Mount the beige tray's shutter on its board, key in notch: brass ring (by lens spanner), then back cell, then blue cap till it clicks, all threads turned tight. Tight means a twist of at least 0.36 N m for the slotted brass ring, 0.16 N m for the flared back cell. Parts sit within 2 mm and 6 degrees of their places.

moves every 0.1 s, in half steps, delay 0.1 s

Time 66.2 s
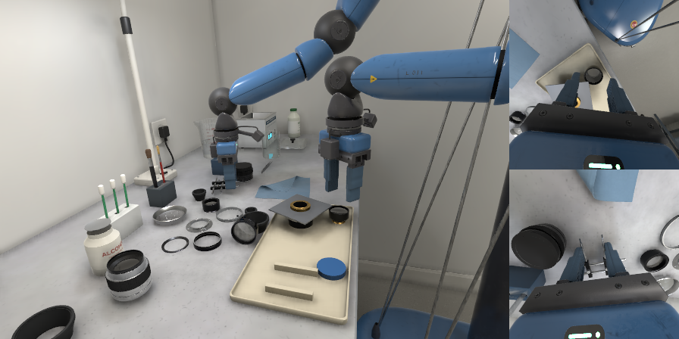C520 R475577441500600500502500400039e546482442 L539565388500600500546500411051e601498339

L500500500500500500500
R500502500 L499504502
R500506500 L500510500
R500508500 L500522500
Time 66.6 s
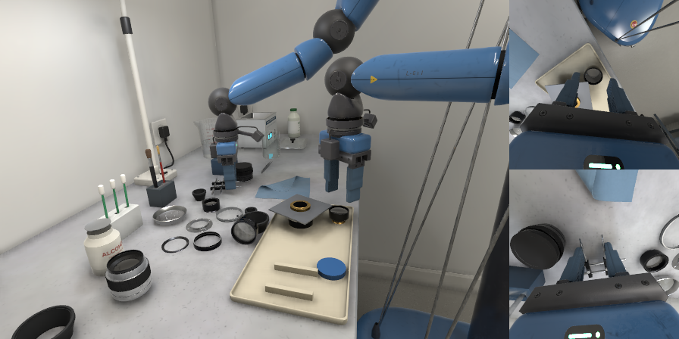C520 R475578441500600500502500400039e545481442 L538565388500600500546500411051e601498340

R500512500502500501500 L500534500
R500512500 L500538500
R498508499 L500536500
L500526500
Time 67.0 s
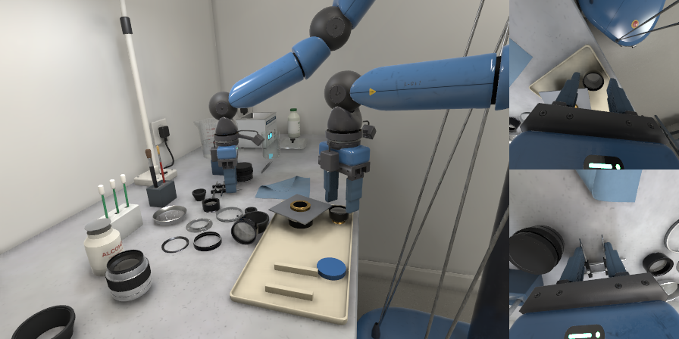C520 R475580441500600501502501400039e543479442 L538573388500600500546500411051e600498340

L500512500
R503500499500500500513 L500504500500500500478
hold
hold
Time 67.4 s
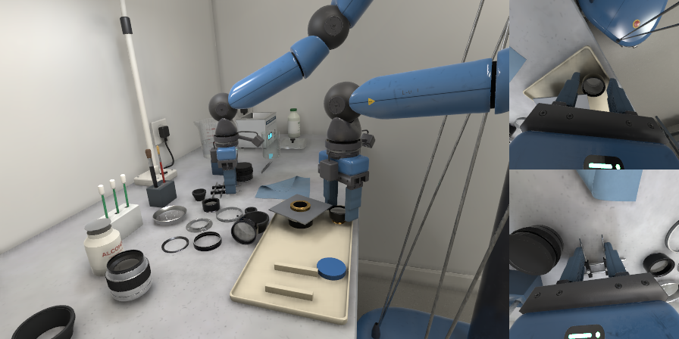C520 R475580441500600501502501400039e543479442 L538576388500600500547500411051e600498341

R500500500
hold
hold
hold
